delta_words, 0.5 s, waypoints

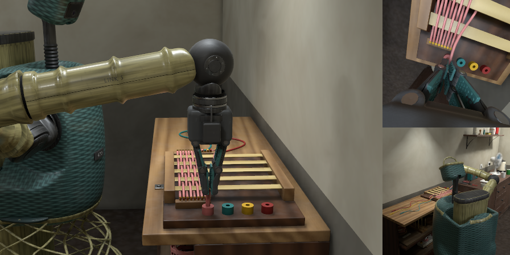R 34 341 871, 0 100 1, 100 0 6, 4. Base. Camera 432, 0 26 97, 100 0 0

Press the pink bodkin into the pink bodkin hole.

R down 1 tipaway 0 open 17 B500500500
